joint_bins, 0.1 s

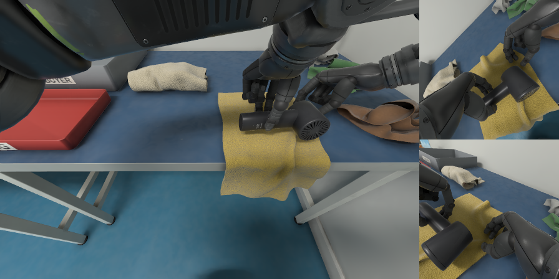R joints 124 62 -75 93 -69 68 -162, 626 -237 799, -18 43 -88, 93 38 -1, 17, tips 15 29 125, 24 65 125, 5 58 123, -10 40 66, -21 39 60. L joints 147 -2 -88 78 91 -92 79, 564 -116 831, -18 1 -98, -98 0 18, 23, tips 15 -27 124, 24 -66 126, 6 -65 125, -10 -42 56, -22 -42 51. Torso joints 19. Base. Head 0 20. Camera 334 -2 1030, 66 0 -75, 0 -100 0

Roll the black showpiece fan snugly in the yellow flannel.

130 126 128 127 126 131 130 124 128 127 128 128 129 128 128 133 128 128 128 128 128 128 128 128 128 128 129 128 128 127 23 128 128 128 128 128 128 128 128 128 128 128 128 128 128 128 128 128 128 128 128 128
